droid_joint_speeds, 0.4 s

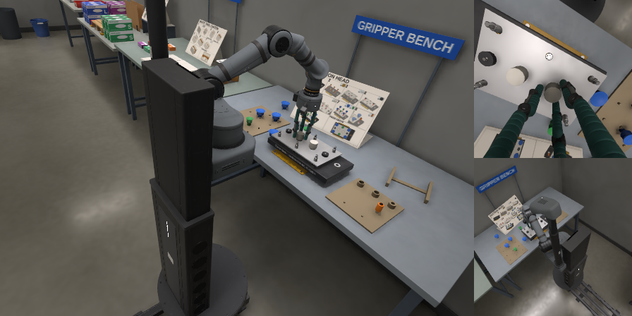R joints -77 93 52 75 -16 61 -102, 533 34 98, 0 1 -100, -94 35 0, 43. Torso joints 783. Base. Camera -408 -629 748, 53 61 -59, 79 -60 8

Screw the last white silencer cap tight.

[0.07, -0.08, -0.03, 0.08, 0.01, -0.05, -2.16, 0.66, 0.004, 0.000, 0.000, 0.000]
